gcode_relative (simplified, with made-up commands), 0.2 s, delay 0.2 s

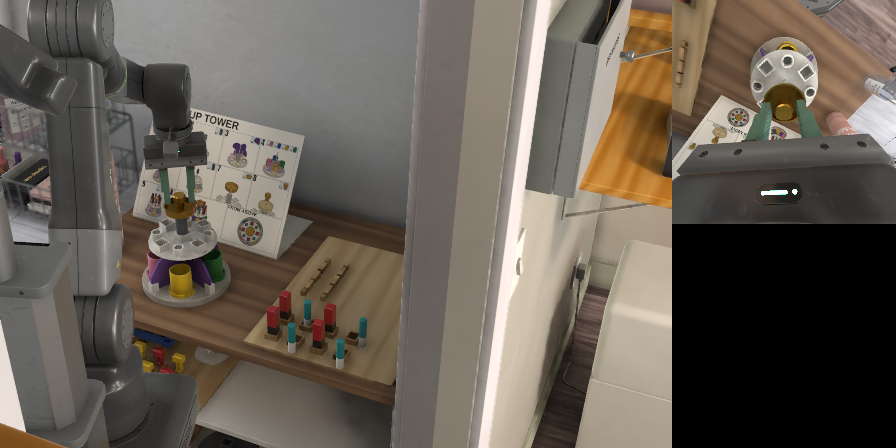R 483 -36 197, 0 0 -100, -28 96 0, 33. Base. Camera -1002 -455 1126, 84 7 -55, 9 -100 1

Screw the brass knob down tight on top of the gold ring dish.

G91 G1 X-0.3 Y0.6 Z0.1 A0.0 B0.0 C16.2 S38.1
